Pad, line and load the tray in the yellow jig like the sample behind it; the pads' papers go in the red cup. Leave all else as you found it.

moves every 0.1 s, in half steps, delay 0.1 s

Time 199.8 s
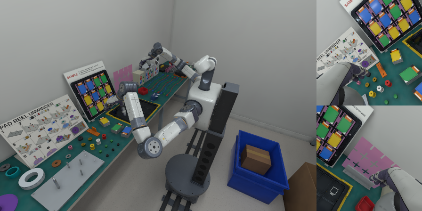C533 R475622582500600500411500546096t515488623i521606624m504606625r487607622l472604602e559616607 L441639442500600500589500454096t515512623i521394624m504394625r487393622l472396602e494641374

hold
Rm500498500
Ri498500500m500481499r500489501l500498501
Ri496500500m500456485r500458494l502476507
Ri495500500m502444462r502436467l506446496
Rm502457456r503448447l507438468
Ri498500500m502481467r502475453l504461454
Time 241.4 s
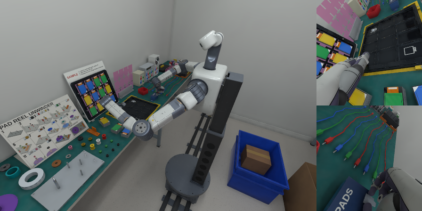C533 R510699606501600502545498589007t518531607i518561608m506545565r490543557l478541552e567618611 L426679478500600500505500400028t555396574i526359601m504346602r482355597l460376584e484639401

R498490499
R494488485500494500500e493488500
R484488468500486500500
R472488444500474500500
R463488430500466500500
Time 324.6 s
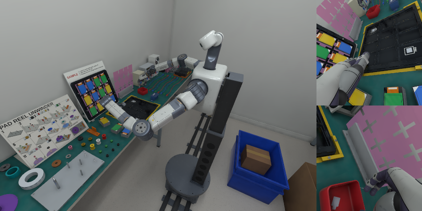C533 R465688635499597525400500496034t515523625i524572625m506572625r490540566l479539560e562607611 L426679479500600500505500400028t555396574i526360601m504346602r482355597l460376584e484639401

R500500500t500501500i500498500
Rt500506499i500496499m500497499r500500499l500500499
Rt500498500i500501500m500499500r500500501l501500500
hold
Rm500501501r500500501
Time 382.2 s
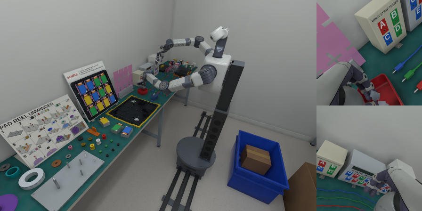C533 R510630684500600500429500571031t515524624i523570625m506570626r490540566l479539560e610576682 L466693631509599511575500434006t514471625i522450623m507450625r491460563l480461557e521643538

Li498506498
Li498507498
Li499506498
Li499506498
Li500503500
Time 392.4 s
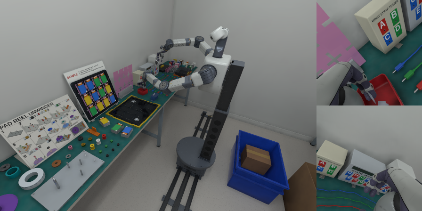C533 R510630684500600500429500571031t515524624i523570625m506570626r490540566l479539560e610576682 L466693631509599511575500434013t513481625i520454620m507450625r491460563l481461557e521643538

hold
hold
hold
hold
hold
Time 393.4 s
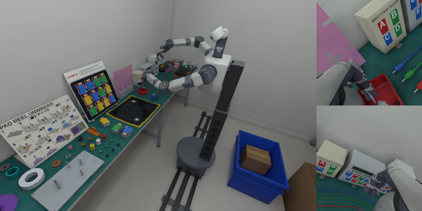C533 R510630684500600500429500571031t515524624i523570625m506570626r490540566l479539560e610576682 L466693631509599511575500434013t513481625i520454620m507450625r491460563l481461557e521643538

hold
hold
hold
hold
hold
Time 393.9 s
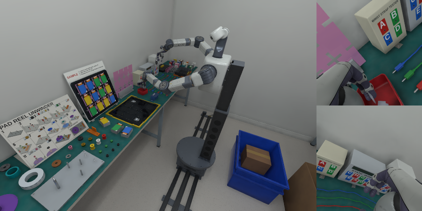C533 R510630684500600500429500571031t515524624i523570625m506570626r490540566l479539560e610576682 L466693631509599511575500434013t513481625i520454620m507450625r491460563l481461557e521643538

Lt502485499i500497501m499494500
Li500496502
Li500496502m499494500
Lt501495500i500499502m498494500
Li500501500m498494499
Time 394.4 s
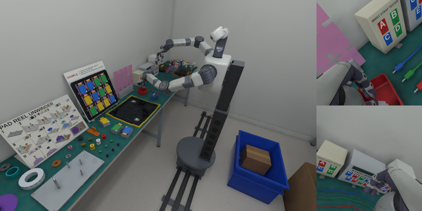C533 R510630684500600500429500571031t515524624i523570625m506570626r490540566l479539560e610576682 L466693631509599511575500434005t515467624i520450622m506444625r491460563l481461557e521643538

Li500503499m499494499
Li500505498m499493500
Li500505498m500493501
hold
Lt500499500i500501499
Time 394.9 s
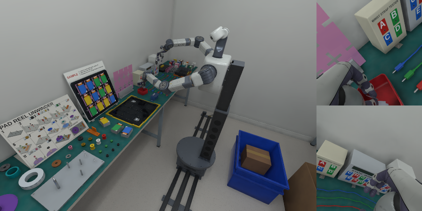C533 R510630684500600500429500571031t515524624i523570625m506570626r490540566l479539560e610576682 L466693631509599511575500434007t515467625i520454621m504434625r491460563l481461557e521643538

Lt501498499i500499500
Lt501497499i500496500
Lt501496499i500494501
Lt499509500i500489504
Lt499515500i500489504
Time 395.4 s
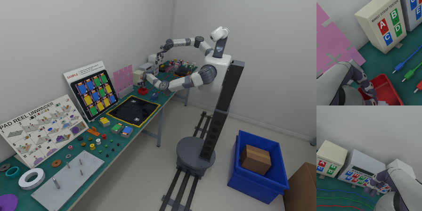C533 R510630684500600500429500571031t515524624i523570625m506570626r490540566l479539560e610576682 L466693631509599511575500434010t515465624i521448623m504433625r491460563l481461557e521643538

Lt499511500i501489503
Lt500502500i501492502
Li502499501
Li501506500
Lt500498500i501506500
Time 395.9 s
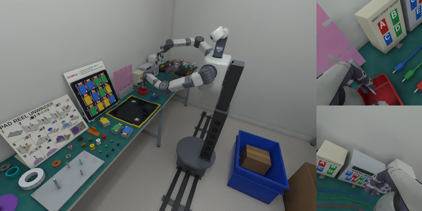C533 R510630684500600500429500571031t515524624i523570625m506570626r490540566l479539560e610576682 L466693631509599511575500434024t515474624i522437626m504433625r491460563l481461557e521643538

Li499506499
Li498507498
hold
Li498504498
Li498498500
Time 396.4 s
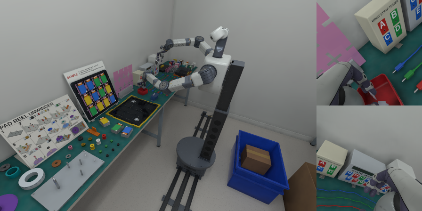C533 R510630684500600500429500571031t515524624i523570625m506570626r490540566l479539560e610576682 L466693631509599511575500434017t515473624i520449624m504433625r491460563l481461557e521643538

Li499495500
Li501493501
Li503492501
Li503491503
Li503498501
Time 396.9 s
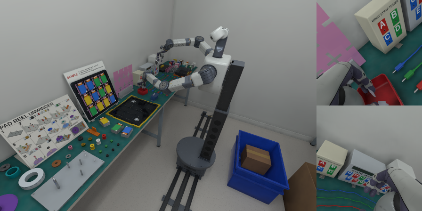C533 R510630684500600500429500571031t515524624i523570625m506570626r490540566l479539560e610576682 L466693631509599511575500434022t515473624i522439626m504433625r491460563l481461557e521643538

Li501506500
Li500506500
Li498505499
Li497506498
hold
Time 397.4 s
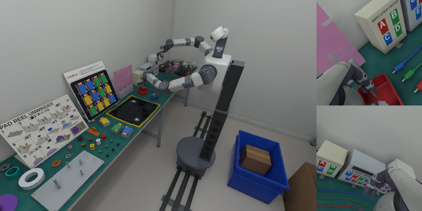C533 R510630684500600500429500571031t515524624i523570625m506570626r490540566l479539560e610576682 L466693631509599511575500434019t515473624i522444626m504433625r491460563l481461557e521643538

Li498503498
Li499498500
Li501493501
Li503491502
Li503489503
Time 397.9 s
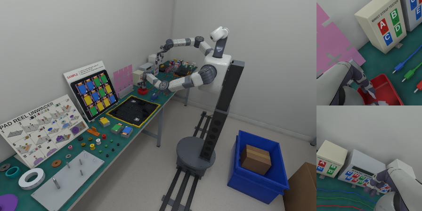C533 R510630684500600500429500571031t515524624i523570625m506570626r490540566l479539560e610576682 L466693631509599511575500434020t515473624i521442625m504433625r491460563l481461557e521643538

Li503494502
Li502502500
Li500506499
hold
Li498503500
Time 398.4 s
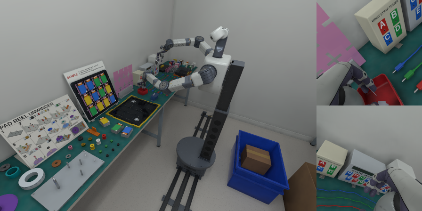C533 R510630684500600500429500571031t515524624i523570625m506570626r490540566l479539560e610576682 L466693631509599511575500434021t515473624i523441626m504433625r491460563l481461557e521643538

hold
hold
hold
hold
hold
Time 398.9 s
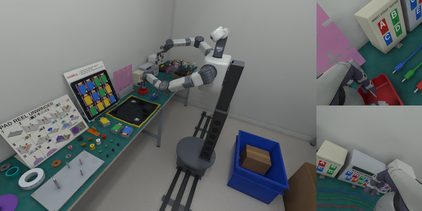C533 R510630684500600500429500571031t515524624i523570625m506570626r490540566l479539560e610576682 L466693631509599511575500434020t515473624i522443626m504433625r491460563l481461557e521643538

hold
hold
hold
hold
hold
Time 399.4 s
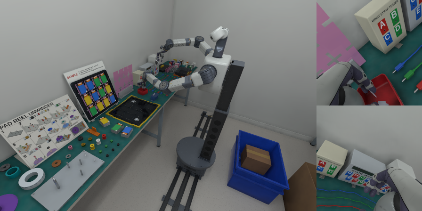C533 R510630684500600500429500571031t515524624i523570625m506570626r490540566l479539560e610576682 L466693631509599511575500434020t515473624i522443626m504433625r491460563l481461557e521643538

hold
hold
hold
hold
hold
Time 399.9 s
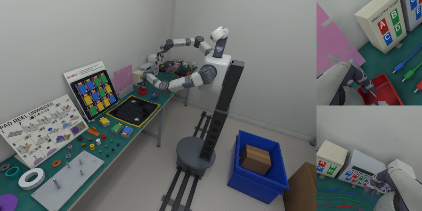C533 R510630684500600500429500571031t515524624i523570625m506570626r490540566l479539560e610576682 L466693631509599511575500434020t515473624i522443626m504433625r491460563l481461557e521643538

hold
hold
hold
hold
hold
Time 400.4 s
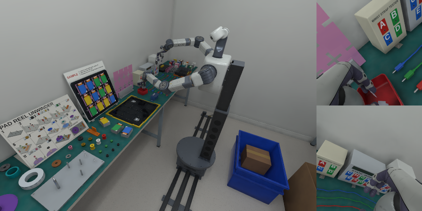C533 R510630684500600500429500571031t515524624i523570625m506570626r490540566l479539560e610576682 L466693631509599511575500434020t515473624i522443626m504433625r491460563l481461557e521643538

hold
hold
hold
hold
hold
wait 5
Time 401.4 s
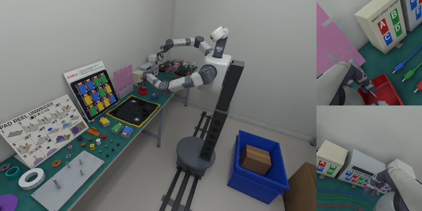C533 R510630684500600500429500571031t515524624i523570625m506570626r490540566l479539560e610576682 L466693631509599511575500434020t515473624i522443626m504433625r491460563l481461557e521643538

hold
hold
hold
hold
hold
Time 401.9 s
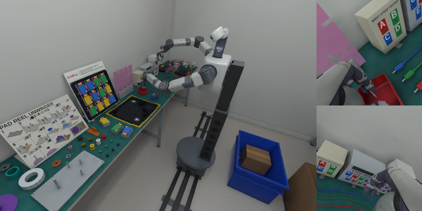C533 R510630684500600500429500571031t515524624i523570625m506570626r490540566l479539560e610576682 L466693631509599511575500434020t515473624i522443626m504433625r491460563l481461557e521643538

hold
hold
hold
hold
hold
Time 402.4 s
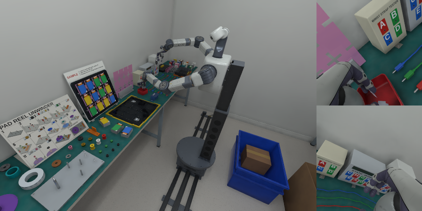C533 R510630684500600500429500571031t515524624i523570625m506570626r490540566l479539560e610576682 L466693631509599511575500434020t515473624i522443626m504433625r491460563l481461557e521643538

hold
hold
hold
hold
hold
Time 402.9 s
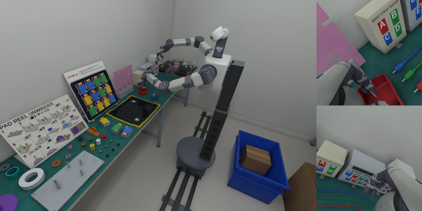C533 R510630684500600500429500571031t515524624i523570625m506570626r490540566l479539560e610576682 L466693631509599511575500434020t515473624i522443626m504433625r491460563l481461557e521643538

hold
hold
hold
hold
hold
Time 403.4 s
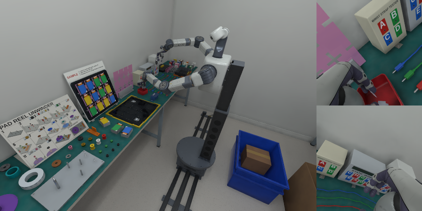C533 R510630684500600500429500571031t515524624i523570625m506570626r490540566l479539560e610576682 L466693631509599511575500434020t515473624i522443626m504433625r491460563l481461557e521643538

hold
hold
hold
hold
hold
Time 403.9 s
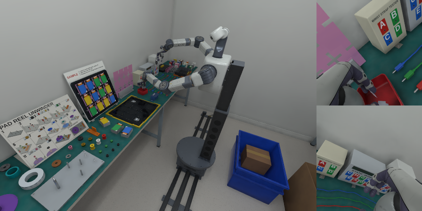C533 R510630684500600500429500571031t515524624i523570625m506570626r490540566l479539560e610576682 L466693631509599511575500434020t515473624i522443626m504433625r491460563l481461557e521643538

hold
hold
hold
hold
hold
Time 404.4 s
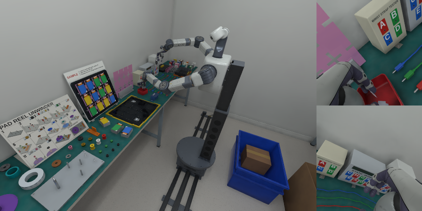C533 R510630684500600500429500571031t515524624i523570625m506570626r490540566l479539560e610576682 L466693631509599511575500434020t515473624i522443626m504433625r491460563l481461557e521643538

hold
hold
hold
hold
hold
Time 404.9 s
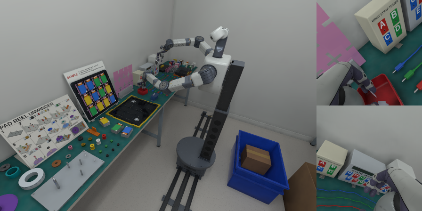C533 R510630684500600500429500571031t515524624i523570625m506570626r490540566l479539560e610576682 L466693631509599511575500434020t515473624i522443626m504433625r491460563l481461557e521643538

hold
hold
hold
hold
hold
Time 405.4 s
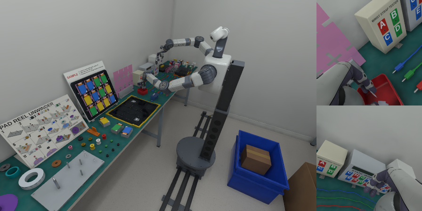C533 R510630684500600500429500571031t515524624i523570625m506570626r490540566l479539560e610576682 L466693631509599511575500434020t515473624i522443626m504433625r491460563l481461557e521643538

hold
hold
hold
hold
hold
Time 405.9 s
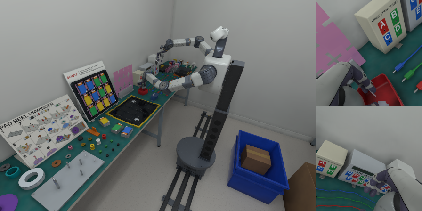C533 R510630684500600500429500571031t515524624i523570625m506570626r490540566l479539560e610576682 L466693631509599511575500434020t515473624i522443626m504433625r491460563l481461557e521643538

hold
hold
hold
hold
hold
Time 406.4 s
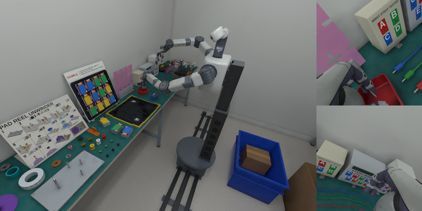C533 R510630684500600500429500571031t515524624i523570625m506570626r490540566l479539560e610576682 L466693631509599511575500434020t515473624i522443626m504433625r491460563l481461557e521643538

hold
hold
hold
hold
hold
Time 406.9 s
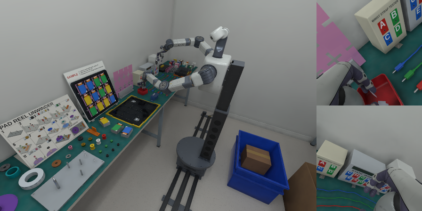C533 R510630684500600500429500571031t515524624i523570625m506570626r490540566l479539560e610576682 L466693631509599511575500434020t515473624i522443626m504433625r491460563l481461557e521643538

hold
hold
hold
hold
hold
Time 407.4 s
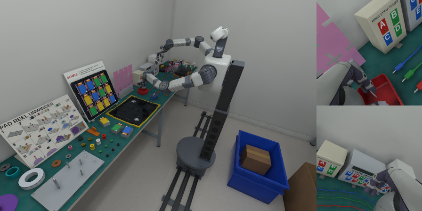C533 R510630684500600500429500571031t515524624i523570625m506570626r490540566l479539560e610576682 L466693631509599511575500434020t515473624i522443626m504433625r491460563l481461557e521643538

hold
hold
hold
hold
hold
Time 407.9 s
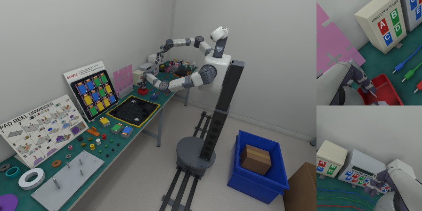C533 R510630684500600500429500571031t515524624i523570625m506570626r490540566l479539560e610576682 L466693631509599511575500434020t515473624i522443626m504433625r491460563l481461557e521643538

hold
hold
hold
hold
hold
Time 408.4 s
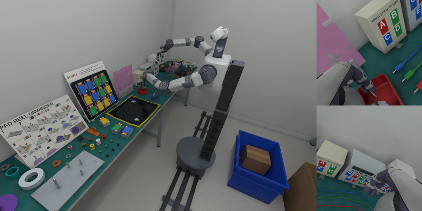C533 R510630684500600500429500571031t515524624i523570625m506570626r490540566l479539560e610576682 L466693631509599511575500434020t515473624i522443626m504433625r491460563l481461557e521643538

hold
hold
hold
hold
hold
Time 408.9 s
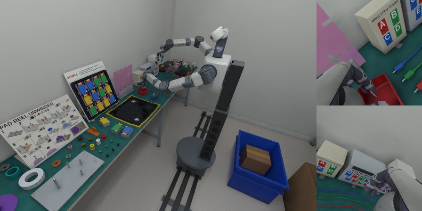C533 R510630684500600500429500571031t515524624i523570625m506570626r490540566l479539560e610576682 L466693631509599511575500434020t515473624i522443626m504433625r491460563l481461557e521643538

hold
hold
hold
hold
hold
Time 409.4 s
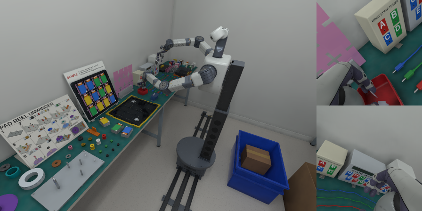C533 R510630684500600500429500571031t515524624i523570625m506570626r490540566l479539560e610576682 L466693631509599511575500434020t515473624i522443626m504433625r491460563l481461557e521643538

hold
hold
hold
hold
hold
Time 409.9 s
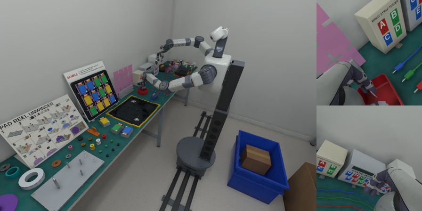C533 R510630684500600500429500571031t515524624i523570625m506570626r490540566l479539560e610576682 L466693631509599511575500434020t515473624i522443626m504433625r491460563l481461557e521643538

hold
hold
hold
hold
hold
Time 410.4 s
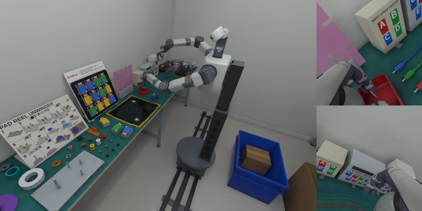C533 R510630684500600500429500571031t515524624i523570625m506570626r490540566l479539560e610576682 L466693631509599511575500434020t515473624i522443626m504433625r491460563l481461557e521643538

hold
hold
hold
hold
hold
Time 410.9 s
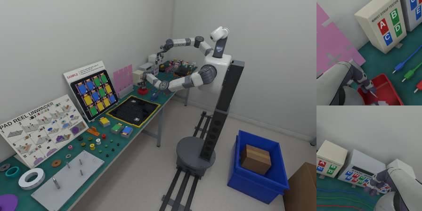C533 R510630684500600500429500571031t515524624i523570625m506570626r490540566l479539560e610576682 L466693631509599511575500434020t515473624i522443626m504433625r491460563l481461557e521643538

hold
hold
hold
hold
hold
